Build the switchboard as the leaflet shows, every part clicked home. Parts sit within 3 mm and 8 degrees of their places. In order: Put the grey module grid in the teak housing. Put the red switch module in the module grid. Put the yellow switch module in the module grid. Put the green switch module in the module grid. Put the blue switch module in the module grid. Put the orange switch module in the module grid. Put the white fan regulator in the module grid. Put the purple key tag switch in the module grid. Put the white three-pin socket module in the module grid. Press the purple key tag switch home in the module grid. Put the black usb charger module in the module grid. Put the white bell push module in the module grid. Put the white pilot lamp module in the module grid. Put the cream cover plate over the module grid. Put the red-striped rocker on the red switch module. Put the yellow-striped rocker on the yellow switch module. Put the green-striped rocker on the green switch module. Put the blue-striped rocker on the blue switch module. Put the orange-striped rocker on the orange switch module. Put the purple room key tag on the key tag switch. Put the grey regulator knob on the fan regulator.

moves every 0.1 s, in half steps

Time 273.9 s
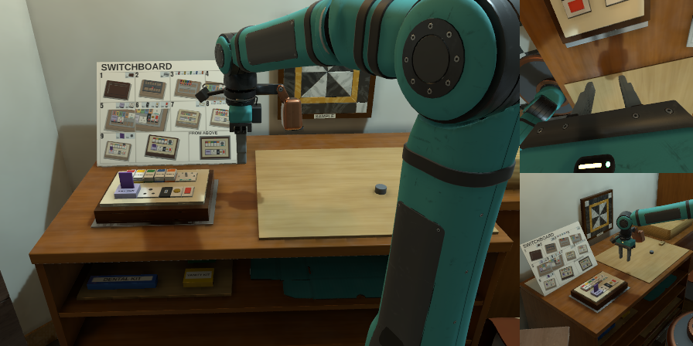C526 R492600475499600500496500600044

R646498514
R646498514
R646500514
R646502514
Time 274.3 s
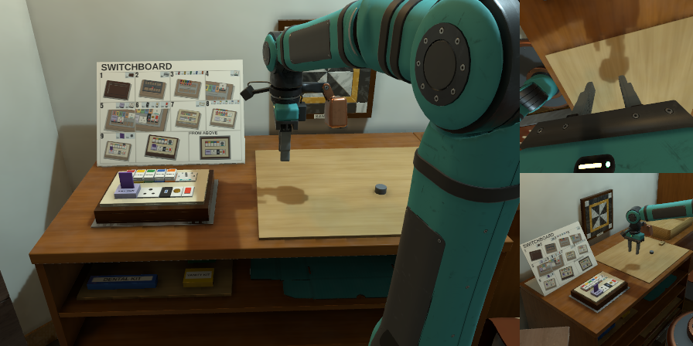C526 R516600478499600500496500600044

R646504516
R645508515
R645512515
R645516515
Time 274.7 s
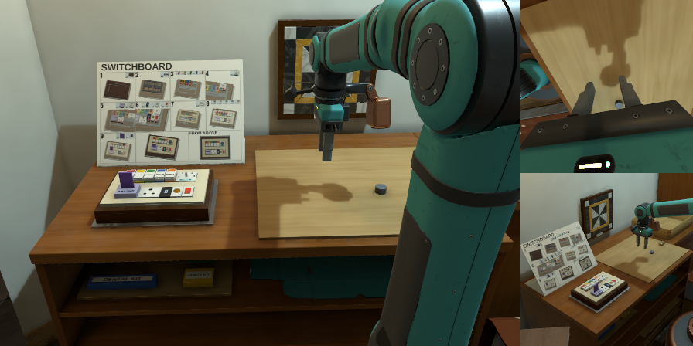C526 R540602480499600500496500600044

R645522515
R640532515
R635544513
R618558511
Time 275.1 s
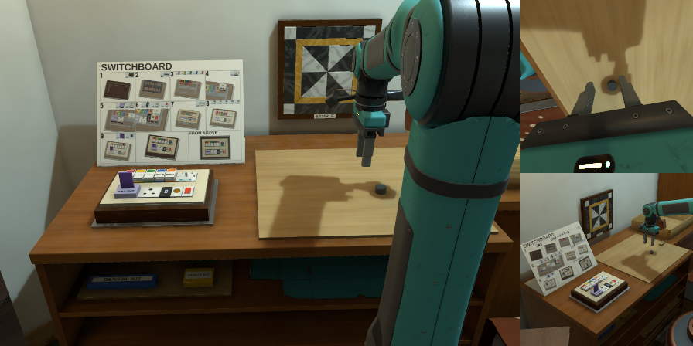C526 R563607483499600500496500600044

R596568509
R562566505
R534556504
R514534501
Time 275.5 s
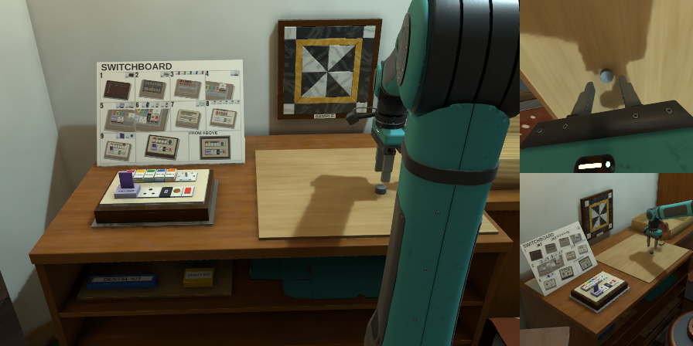C526 R574618484499600500497500600044

R504516500
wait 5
R499498498
R497498499
hold
